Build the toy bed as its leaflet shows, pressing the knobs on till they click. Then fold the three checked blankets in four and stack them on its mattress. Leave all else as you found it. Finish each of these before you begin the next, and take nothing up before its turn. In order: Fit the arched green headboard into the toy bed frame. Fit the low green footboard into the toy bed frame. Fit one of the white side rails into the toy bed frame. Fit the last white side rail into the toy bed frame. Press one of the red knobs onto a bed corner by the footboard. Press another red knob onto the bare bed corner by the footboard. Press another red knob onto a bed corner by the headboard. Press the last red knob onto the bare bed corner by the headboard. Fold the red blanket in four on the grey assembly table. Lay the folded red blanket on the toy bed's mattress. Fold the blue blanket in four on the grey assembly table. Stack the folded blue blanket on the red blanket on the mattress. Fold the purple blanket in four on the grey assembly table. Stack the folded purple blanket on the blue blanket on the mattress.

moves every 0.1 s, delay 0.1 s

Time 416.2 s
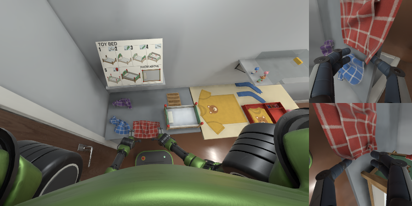C562 R510752311488570570503430571043t500471645i512532647m488532646e567650236 L450752306496571570505571429043t500528645i512469647m488469647e436646213

R501499494t500496501 L501499493
R500497495 L500497494
R500496497 L500496497
R500496499 L500496500
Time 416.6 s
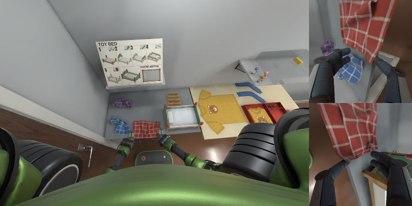C562 R510752310488570570503429571047t500468646i512532647m488532646e568649235 L450752304495571571505571429047t500532646i512469647m488469647e436646212

R500497501 L500497502
R500499503 L499499503
hold
hold
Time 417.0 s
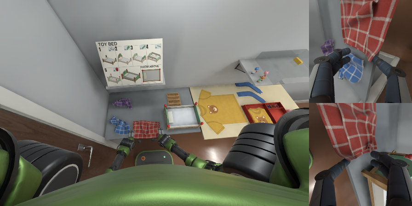C562 R510751310488570570503429571047t500467646i512532647m488532646e568649235 L450751305496571571505571429047t500532646i512469647m488469647e436646212

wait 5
R500499499
hold
hold
hold
R500501499t500505500i500496500m500496500 Lt500495500i500504500m500504500
R500502499i500495500m500495500 L500501499i500505500m500505500
